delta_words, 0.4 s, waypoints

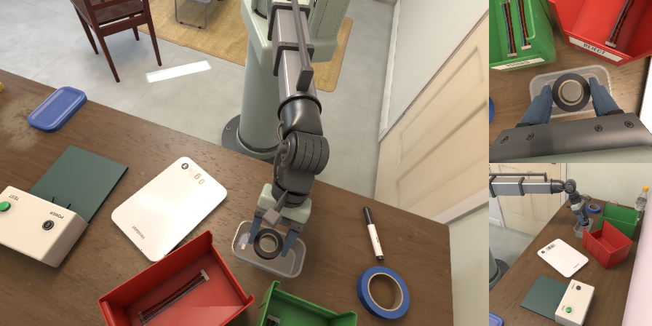R 97 575 171, -16 88 -44, -94 0 35, 61. Camera 675, 7 84 53, 100 -8 0

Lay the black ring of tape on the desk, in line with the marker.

R right 116 down 17 away 84 tipaway 0 close 6
